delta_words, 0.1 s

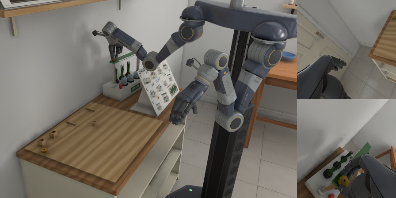R -194 558 1680, 0 100 1, 22 0 97, 20, tips 15 29 124, 25 64 125, 6 64 125, -10 43 56, -22 42 51. L 161 511 900, 0 100 0, 81 0 59, 96, tips 15 12 123, 21 -106 124, 4 -106 125, -13 -107 122, -28 -104 102. Base. Camera 835, 2 45 89, 100 -5 0

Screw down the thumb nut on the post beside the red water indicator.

R right 1 tipaway 0 close 14t502506499i498496499m500498499r500500500l501499501 L right 1 tipaway 0 B500500500
